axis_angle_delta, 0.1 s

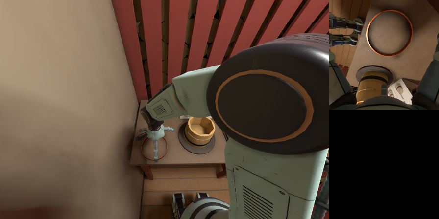R 324 248 119, 0 -1 -100, 100 1 0, 142, tips 0 -109 127, 95 56 129, -95 55 129. Base. Camera 51 209 700, 65 -1 -76, -2 -100 0

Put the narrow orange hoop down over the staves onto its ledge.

position: 0.9 1.7 -2.9; rotation: 0.75 -0.61 0.27 0.6; thumb: 0.0 0.0 0.0; index: -0.1 0.0 0.1; middle: 0.0 0.0 0.0
base: 0.0 0.0 0.0
